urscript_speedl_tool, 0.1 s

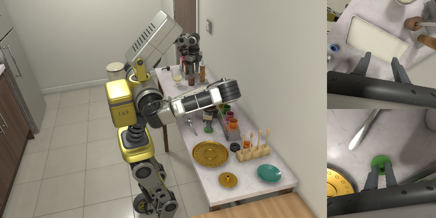R 176 901 1076, 0 100 0, 32 0 95, 16. L 133 752 1450, -1 100 -1, 69 1 73, 50. Base. Camera 923, -5 58 82, 100 8 0

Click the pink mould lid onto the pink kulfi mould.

speedl(in_tool([0.000, 0.000, -0.050, 0.00, 0.00, -0.09]), a=5) # right
rq_move(255) # right
speedl(in_tool([0.038, 0.015, -0.035, -0.02, -0.06, -0.04]), a=5) # left
rq_move(172) # left
set_base([0.000, 0.000, 0.00])
